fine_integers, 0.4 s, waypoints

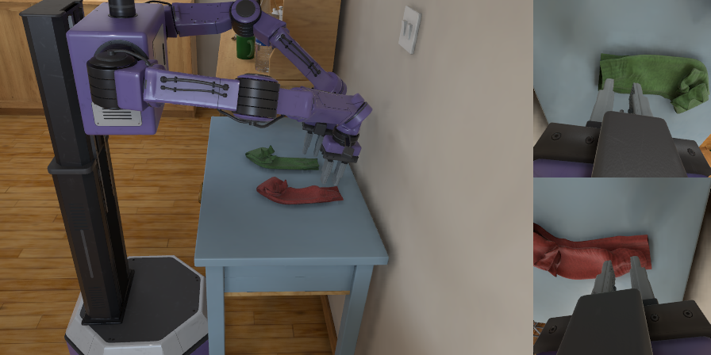R 584 -110 794, -18 1 -98, 98 5 -18, 24. L 559 62 794, -18 4 -98, -98 11 18, 24. Base. Camera 297 -1147 1440, 9 85 -52, 100 -8 4
58401,-10993,79427,-20678,-21679,1800,2433,55854,6180,79378,20102,-22601,-2225,2428,0,0,0

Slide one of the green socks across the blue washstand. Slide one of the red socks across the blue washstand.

59108,-10789,79455,-20538,-22520,1590,2433,56500,6171,79467,20770,-22259,-1547,2428,0,0,3
